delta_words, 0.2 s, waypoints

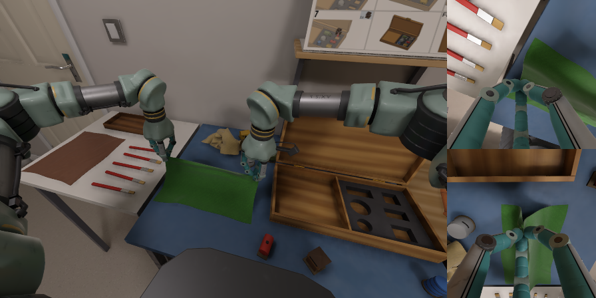R 96 419 378, -1 100 0, -72 -1 -70, 0, tips 0 -6 146, 10 7 148, -5 3 147. L -201 418 462, -1 100 0, 72 1 70, 0, tips 0 4 148, 5 -5 148, -11 -7 148. Base. Head 15 40. Camera 526, 0 65 76, 100 0 0

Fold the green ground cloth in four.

R right 13 up 47 away 44 tipright 1 open 15t500516491i476486483m523487483 L right 10 up 47 away 43 tipright 1 open 18t500480487i477516481m523514484 B500500500
